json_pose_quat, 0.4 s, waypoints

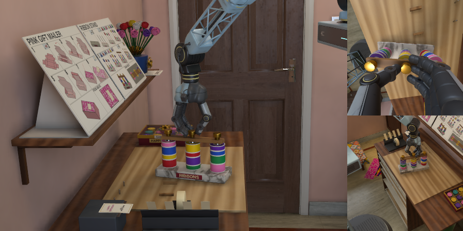R 674 24 192, 0 0 -100, 92 -40 0, 24, tips 0 -22 175, 30 17 177, 0 25 179, -30 17 177. Camera 800 1702 680, -3 -97 -25, -100 5 -4
{"arm": {"position": [0.674, 0.024, 0.192], "rotation": [0.002, -0.836, -0.548, 0.000], "gripper": 0.024, "thumb": [0.000, -0.022, 0.175], "index": [0.030, 0.017, 0.177], "middle": [0.000, 0.025, 0.179], "ring": [-0.030, 0.017, 0.177]}}

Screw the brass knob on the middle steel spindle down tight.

{"arm": {"position": [0.674, 0.025, 0.192], "rotation": [0.001, -0.906, -0.423, 0.000], "gripper": 0.009, "thumb": [0.000, -0.016, 0.174], "middle": [0.000, 0.015, 0.176]}}
